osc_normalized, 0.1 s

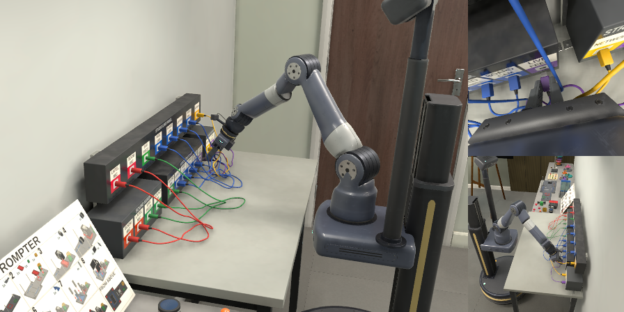R 627 -250 55, 57 1 -82, 1 -100 0, 16. Base. Camera 92 1609 758, 21 -92 -34, -97 -24 3

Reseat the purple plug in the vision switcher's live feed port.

[0.009, -0.010, -0.001, 0.000, 0.000, 0.000, 1.00, 0.000, 0.000, 0.000]
